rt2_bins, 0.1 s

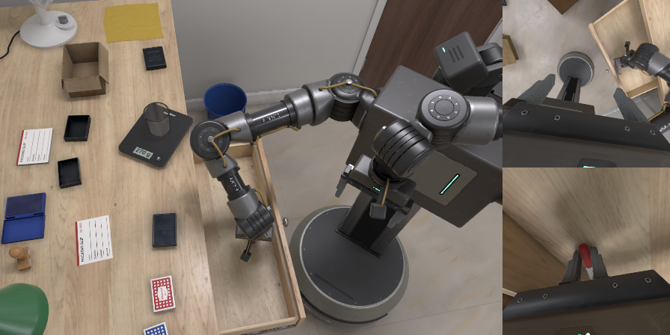R 379 -316 20, -20 -11 -97, 49 -87 -1, 19. L 381 -69 524, 0 0 -100, 0 -100 0, 110. Camera 861 -81 1276, -47 -26 -84, -56 83 5

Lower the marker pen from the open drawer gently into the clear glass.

0 128 120 140 142 117 125 255 128 128 128 128 128 128 0
